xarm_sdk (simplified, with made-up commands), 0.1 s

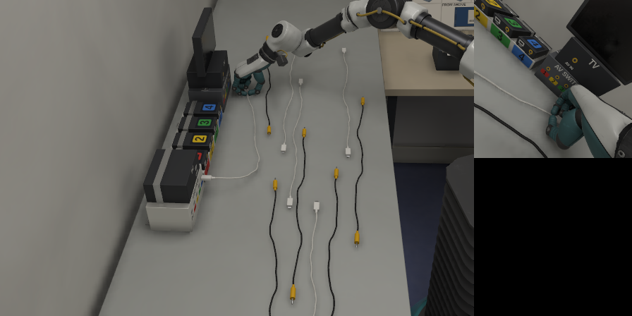R 657 -553 846, 12 0 -99, 99 1 12, 0, tips 17 37 106, 19 53 109, 6 43 74, -10 40 66, -21 39 60. Base. Camera 674 992 1815, 2 -79 -62, -100 4 -8
arm.set_servo_cartesian([656.8, -553.0, 846.5, 173.1, 0.0, 90.3])
arm.set_gripper_position(0)
arm.move_thumb(17.5, 37.4, 106.2)
arm.move_index(18.8, 53.3, 108.5)
arm.move_middle(6.1, 43.2, 74.1)
arm.move_ring(-9.9, 40.2, 66.1)
arm.move_little(-20.9, 39.2, 59.9)
base.move(0.0, 0.0, 0.0)

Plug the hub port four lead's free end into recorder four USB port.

arm.set_servo_cartesian([656.6, -553.3, 845.0, 173.1, 0.0, 90.4])
arm.move_thumb(17.4, 38.4, 105.2)
arm.move_index(18.8, 50.3, 106.5)
arm.move_middle(5.7, 43.5, 73.6)
arm.move_little(-21.0, 39.2, 59.5)
base.move(-0.1, 0.0, 0.0)
